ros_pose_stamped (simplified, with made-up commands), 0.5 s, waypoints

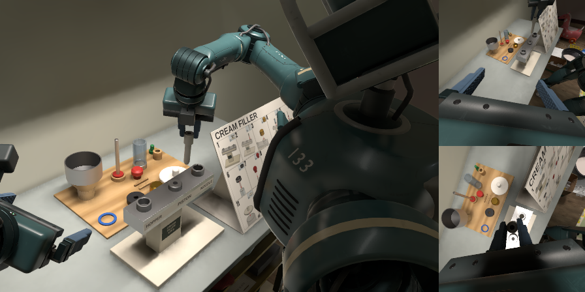R 324 -295 308, 2 -38 -92, -100 -4 -1, 22. L 458 120 375, 1 -83 -56, -96 15 -24, 110. Base. Camera 209 496 761, 4 -85 -52, -99 -11 10
right_pose: {position: {x: 0.3236, y: -0.2954, z: 0.3076}, orientation: {x: 0.705, y: -0.682, z: 0.145, w: 0.131}}
right_gripper: {position: 0.0220}
left_pose: {position: {x: 0.4576, y: 0.1199, z: 0.3746}, orientation: {x: 0.532, y: -0.706, z: 0.378, w: 0.276}}
left_gripper: {position: 0.1100}
base: {forward: 0.0000, left: 0.0000, turn_left: 0.000}

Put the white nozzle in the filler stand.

right_pose: {position: {x: 0.3197, y: -0.2876, z: 0.3053}, orientation: {x: 0.703, y: -0.684, z: 0.138, w: 0.134}}
right_gripper: {position: 0.0195}
left_pose: {position: {x: 0.4575, y: 0.1196, z: 0.3746}, orientation: {x: 0.532, y: -0.706, z: 0.378, w: 0.276}}
base: {forward: -0.0002, left: 0.0000, turn_left: 0.000}
